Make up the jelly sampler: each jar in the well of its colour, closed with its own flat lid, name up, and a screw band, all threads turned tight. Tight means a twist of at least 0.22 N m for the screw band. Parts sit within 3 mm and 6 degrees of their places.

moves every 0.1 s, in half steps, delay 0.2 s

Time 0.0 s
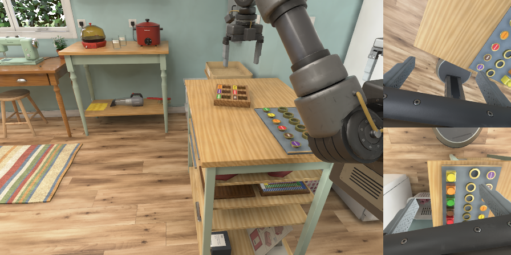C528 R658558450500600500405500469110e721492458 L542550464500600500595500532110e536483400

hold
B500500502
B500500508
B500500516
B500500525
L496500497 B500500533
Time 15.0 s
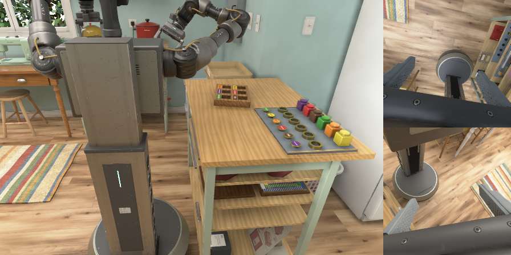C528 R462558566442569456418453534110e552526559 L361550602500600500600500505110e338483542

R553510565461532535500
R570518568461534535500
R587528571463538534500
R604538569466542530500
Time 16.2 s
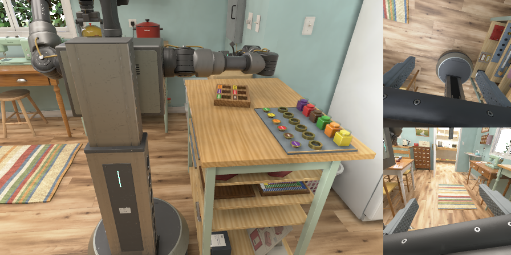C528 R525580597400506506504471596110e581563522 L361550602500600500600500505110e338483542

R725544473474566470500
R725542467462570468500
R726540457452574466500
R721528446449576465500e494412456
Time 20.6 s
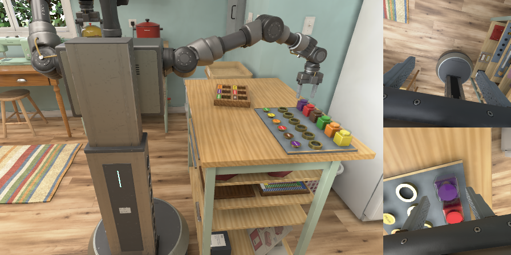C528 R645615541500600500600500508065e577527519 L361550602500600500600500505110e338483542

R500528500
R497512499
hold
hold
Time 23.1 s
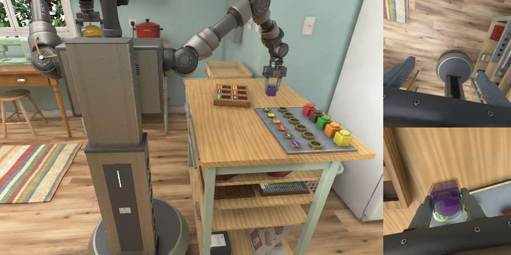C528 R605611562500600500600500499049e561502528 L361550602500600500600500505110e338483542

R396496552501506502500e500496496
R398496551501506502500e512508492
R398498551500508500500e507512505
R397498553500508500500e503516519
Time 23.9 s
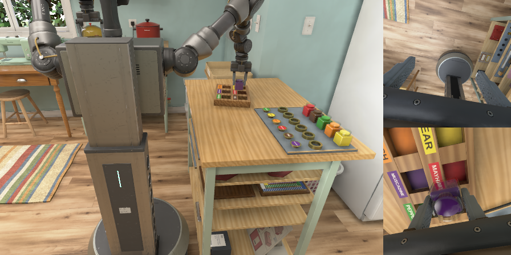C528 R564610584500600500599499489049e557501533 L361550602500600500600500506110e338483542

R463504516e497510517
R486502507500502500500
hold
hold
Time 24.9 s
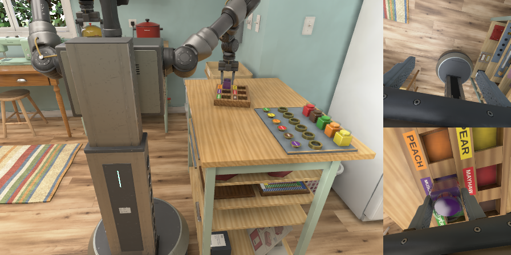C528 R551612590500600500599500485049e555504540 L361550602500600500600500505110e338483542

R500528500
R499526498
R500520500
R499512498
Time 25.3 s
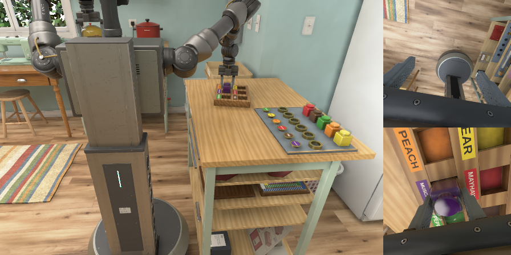C528 R551619590500600499599500486049e557508542 L361550602500600500600500505110e338483542

hold
hold
R500500500
hold
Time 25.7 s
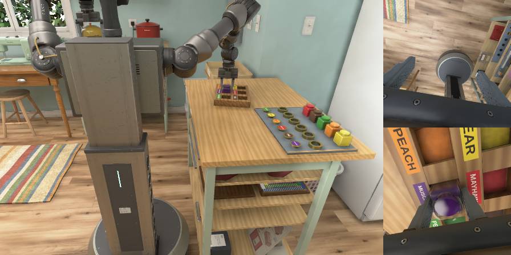C528 R551622590500600499599500486049e557509543 L361550602500600500600500505110e338483542

hold
R500500500500500500516
hold
hold
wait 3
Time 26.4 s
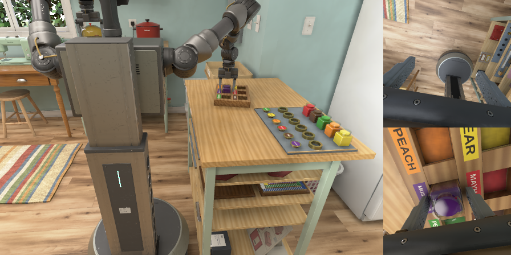C528 R551622590500600499599500486065e557509543 L361550602500600500600500505110e338483542

R500480500
R500446500
R503412496
R511394490
R534406474500498500500e515466435
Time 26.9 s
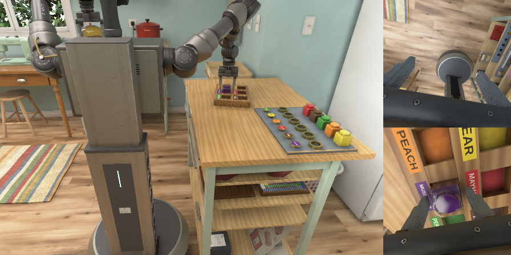C528 R551618590500600499599500486065e557507541 L361551602500600500600500505110e338483542

R567434455500496500500e534488425
R592466439498494501500
R605486432498494501500
R602496431500492500500
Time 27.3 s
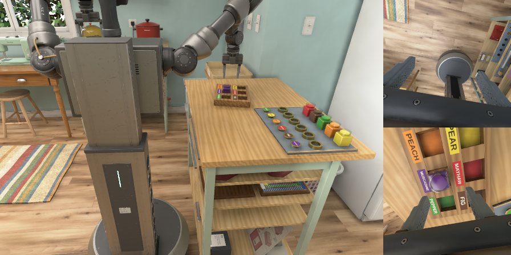C528 R557600586500600500599500487065e559500529 L361551602500600500600500506110e338483542

R599502431499492498500
R599506431499492498500
R601508430499494498500
R604512431500494500500
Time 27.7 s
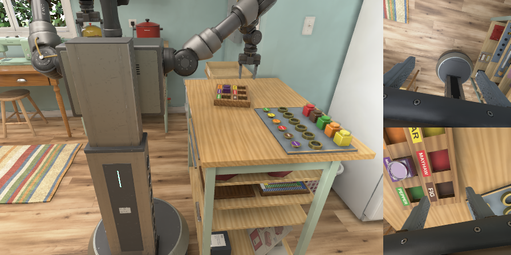C528 R575598574499600500600501491065e565501515 L361550602500600500600500505110e338483542

R602514431499494498500
R602514431499492498500
R600514432499492498500
R600516432499494498500
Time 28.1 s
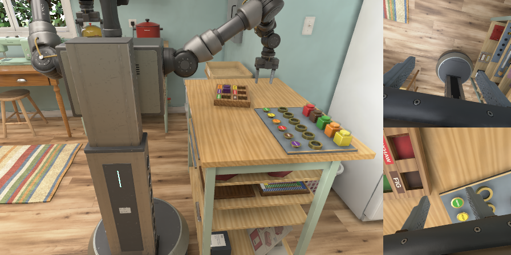C528 R597600558499600500600501496065e569504507 L361550602500600500600500505110e338483542

R601518430499494498500e513522498
R602520431500492500500
R602520431500492500500
R599522433499494498500
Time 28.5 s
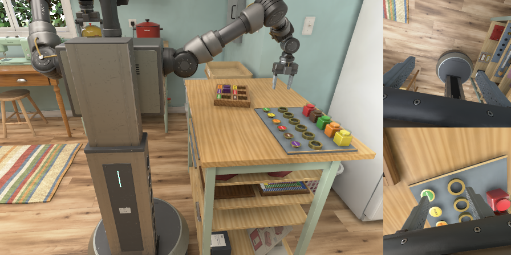C528 R617603545500600500600500501065e572508504 L361550602500600500600500505110e338483542

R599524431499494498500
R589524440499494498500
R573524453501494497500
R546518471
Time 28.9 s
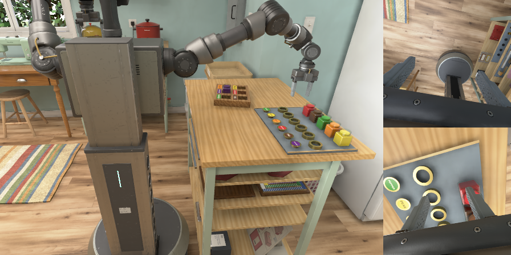C528 R634607533499600500600501505065e577517506 L361550602500600500600500505110e338483542

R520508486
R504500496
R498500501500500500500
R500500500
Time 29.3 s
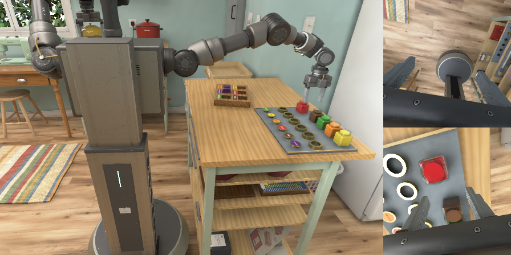C528 R647611524500600500600500509065e580526507 L361550602500600500600500505110e339483542

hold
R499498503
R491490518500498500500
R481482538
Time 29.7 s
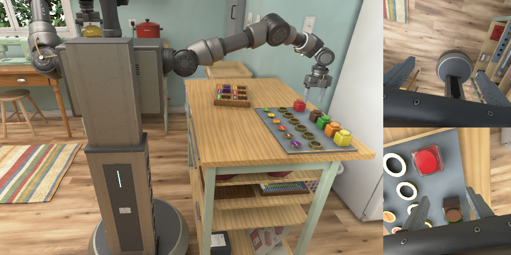C528 R647611524500600500600500509065e580527508 L361550602500600500600500505110e339483542

R472486556500496500500
R469496564
R476510554500496500500
R482516540
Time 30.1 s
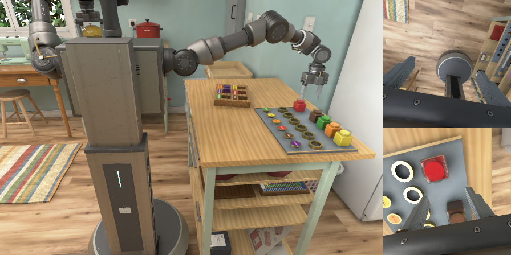C528 R644609531500600500599500510065e579524510 L361550602500600500600500505110e339483542

R490512521
hold
hold
hold
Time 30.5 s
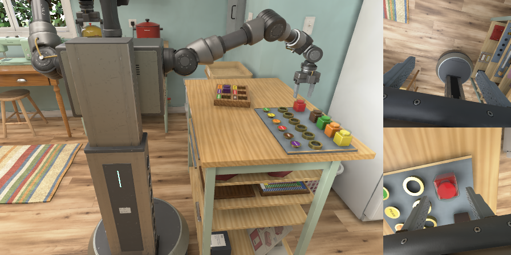C528 R640611539500600500599500512065e578523514 L361550602500600500600500505110e339483542

R500500500
R500506500
R500532500
R499558498
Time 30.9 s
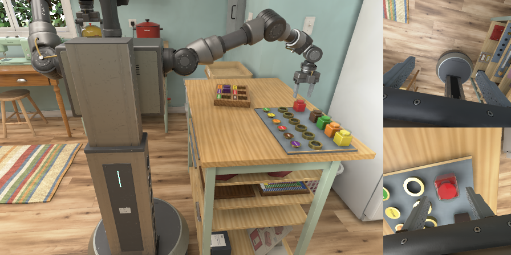C528 R640611539500600500599500512065e578523514 L361550602500600500600500505110e339483542

R499564498
R500548500
R500528500
R500512500
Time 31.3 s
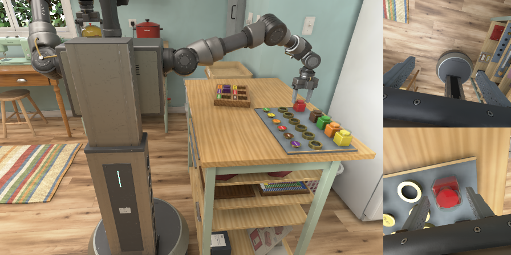C528 R640620539500600500599500512065e579528514 L361550602500600500600500506110e338483542

hold
hold
hold
R500500500500500500472
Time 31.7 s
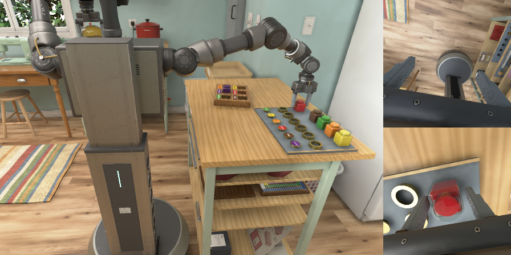C528 R640624539500600500599500512065e580531515 L361550602500600500600500505110e339483542

hold
hold
hold
hold
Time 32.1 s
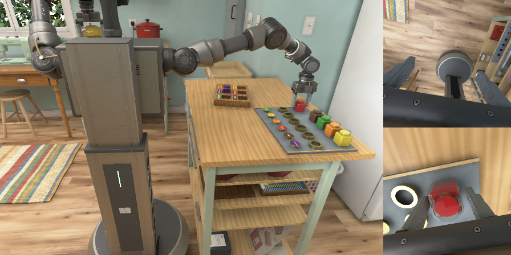C528 R640624539500600500599500512065e580531515 L361550602500600500600500505110e339483542

hold
R497484499
R496460502
R478444515500502500500
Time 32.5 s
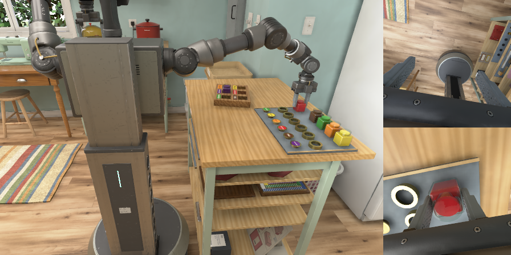C528 R640624539500600500599500512049e580531515 L361550602500600500600500505110e339483542

R449446537500506500500
R421462553500510500500
R410474562500510500500
R409484563500510500500e485464501
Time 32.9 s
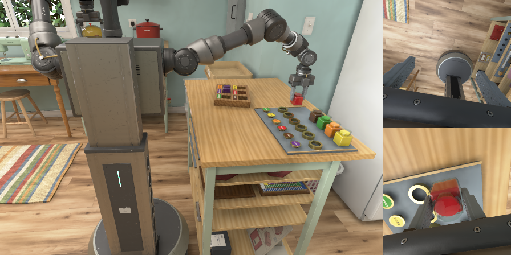C528 R634615544500600500600500509049e578523514 L361550602500600500600500505110e339483542

R409488563500510500500
R410490562501510502500
R407492564501510502500
R409494563500510500500
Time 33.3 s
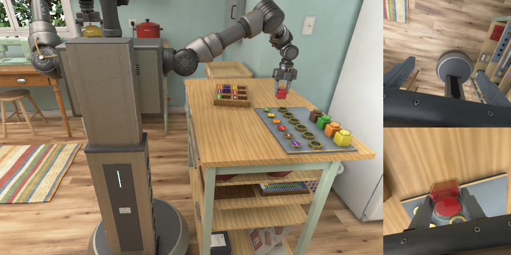C528 R617612556501600500600499502049e574515514 L361550602500600500600500506110e339483542

R409494565500510500500
R409496565501510502500
R409498563501510502500
R409500563500510500500
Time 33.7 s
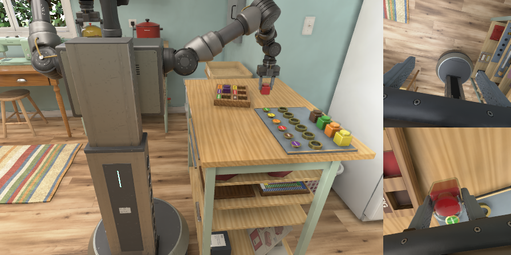C528 R599611569500600500600500495049e571511518 L361550602500600500600500505110e338483542

R409502563500510500500
R418504556501508502500
R434506546501508502500
R458506528
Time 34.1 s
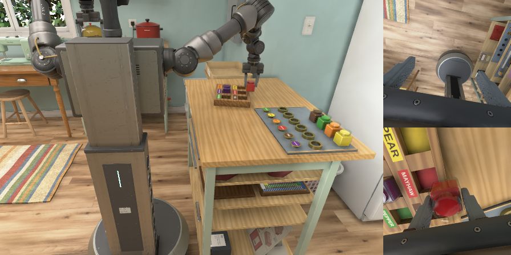C528 R581612582500600500599500488049e567510527 L361550602500600500600500505110e338483542

R479504512
hold
hold
hold
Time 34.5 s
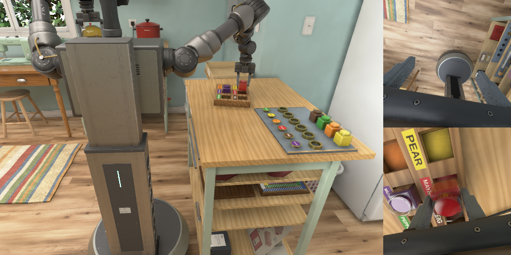C528 R574613587500600500599500486049e564510532 L361551602500600500600500505110e338483542

R502506499
R502516499
R502524499
R500524500
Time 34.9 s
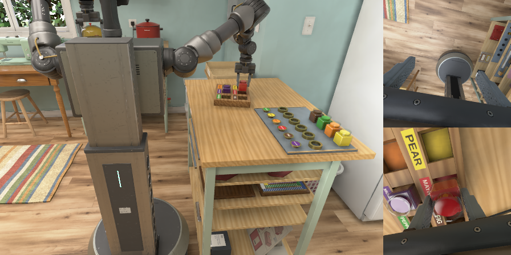C528 R574614587500600500599500486049e564510532 L361550602500600500600500505110e338483542

R500526500
R499528498
R499520498
R500512500
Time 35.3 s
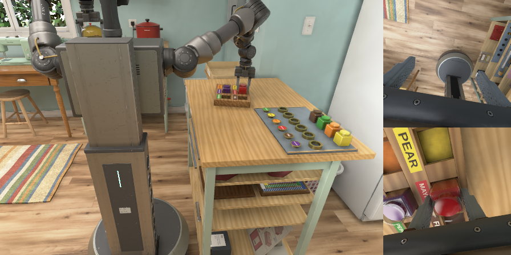C528 R574619586500600500599500486049e565513534 L361550602500600500600500505110e338483542

hold
hold
hold
R500500500500500500516
hold
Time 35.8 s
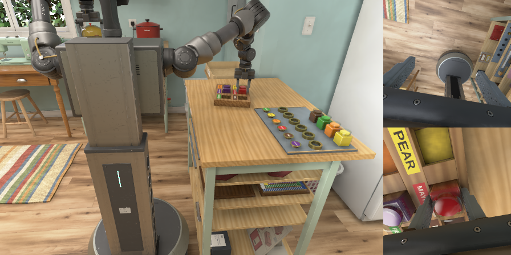C528 R574622586500600500599500486049e566515535 L361550602500600500600500505110e338483542

hold
hold
R499494498
R499466498
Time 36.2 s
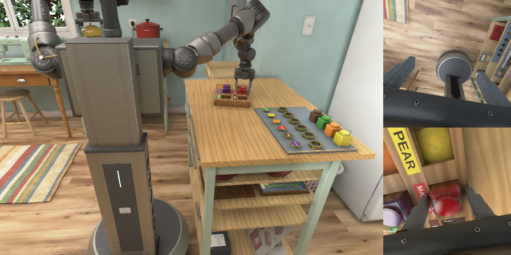C528 R574622587500600500599500486065e566515535 L361550602500600500600500505110e338483542

R499434498
R504408494
R514402484
R539424458500498500500
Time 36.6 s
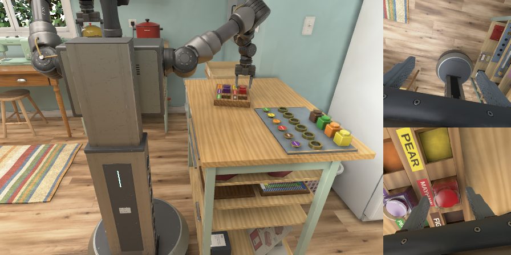C528 R574614586500600500599500486065e565512533 L361550602500600500600500505110e338483542

R564456435500496500500
R578482419498494501500
R582492417498492501500
R579496416499492498500
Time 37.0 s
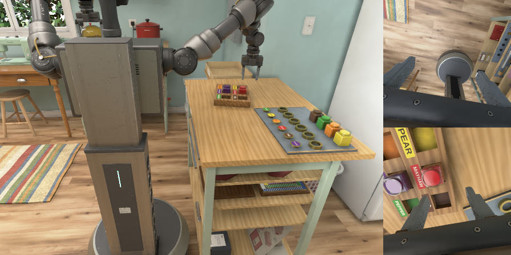C528 R582601577500600501599500488065e565504523 L361551602500600500600500506110e338483542

R577498417499492498500
R577500417499494498500
R580504418500494500500
R582508417500494500500
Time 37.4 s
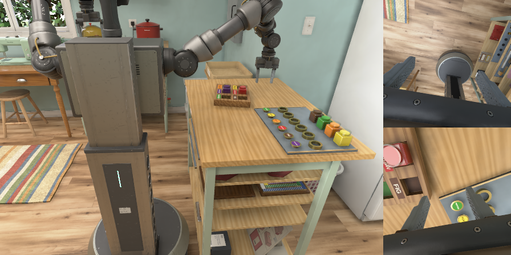C528 R598600561500600500600500493065e569504510 L361550602500600500600500505110e338483542

R580508418497492499500
R579508416497492499500
R577508417499492498500
R579510416500494500500
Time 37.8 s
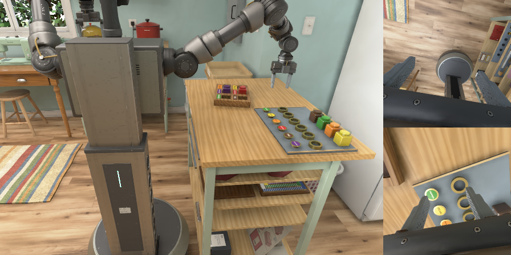C528 R614601545500600500600500498065e571506502 L361550602500600500600500505110e338483542

R580514418500494500500
R580516418499494498500
R580518418499492498500
R576520420499492498500
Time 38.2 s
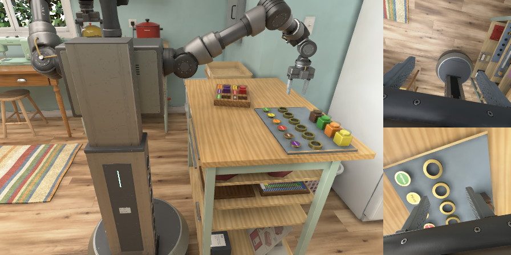C528 R629604528499600500600501502065e574510499 L361550602500600500600500506110e338483542

R574524423499494498500
R562528436499494498500
R544528454
R522518476
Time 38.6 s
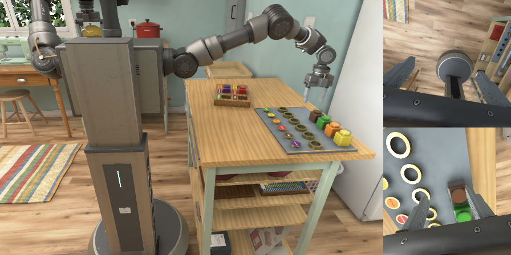C528 R644608513500600500600500507065e578519498 L361550602500600500600500505110e338483542

R507506492
hold
hold
R500500500500498500500
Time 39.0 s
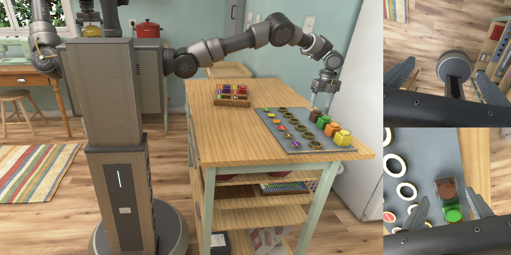C528 R649611508500600500600500508065e581525498 L361550602500600500600500505110e338483542

hold
hold
R498532501
R498560501
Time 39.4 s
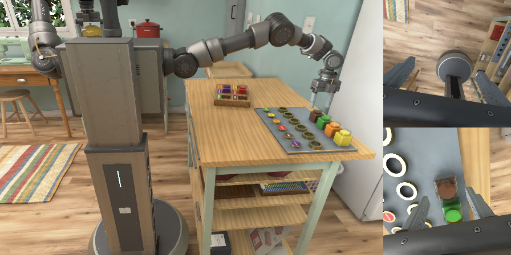C528 R649611508500600500600500509065e581525498 L361550602500600500600500505110e338483542

R498568501
R502550499
R502528499
R499512498
